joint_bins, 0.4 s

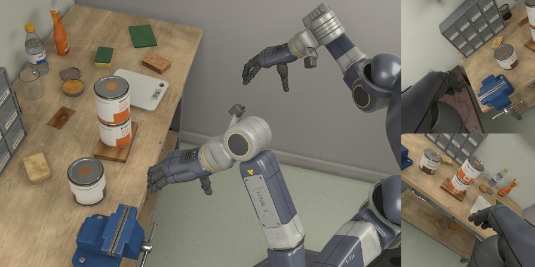R joints 53 99 -45 120 86 -110 64, 388 -180 343, 0 0 -100, 100 0 0, 96, tips 15 -12 123, 21 106 124, 4 106 125, -13 107 122, -28 104 102. L joints 48 99 -49 86 73 -101 33, 537 252 389, 0 0 -100, -100 0 0, 96, tips 15 12 123, 21 -106 124, 4 -106 125, -13 -107 122, -28 -104 102. Torso joints 629. Camera 450 780 1169, 7 -66 -75, -98 -20 8

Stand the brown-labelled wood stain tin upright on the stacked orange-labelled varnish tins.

128 127 127 128 127 129 127 255 128 128 128 128 128 128 128 128 128 128 128 128 128 128 128 128 127 128 128 127 128 128 255 128 128 128 128 128 128 128 128 128 128 128 128 128 128 128 100
